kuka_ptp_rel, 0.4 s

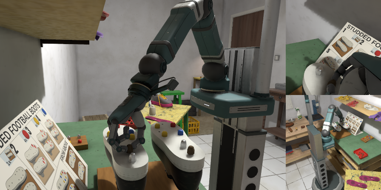R joints -39 38 94 8 26, 558 433 184, -9 26 -96, 95 32 0, 2, tips 18 34 107, 18 59 109, 7 43 65. Torso joints 713. Base. Camera 637 882 409, -24 -95 -19, -97 24 1

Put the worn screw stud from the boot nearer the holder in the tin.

PTP_REL {A1 -0.94, A2 1.17, A3 -3.84, A4 4.67, A5 -22.69}
GRIP(0.0)
SET_middle({middle_x 0.0, middle_y 1.0, middle_z -1.4})
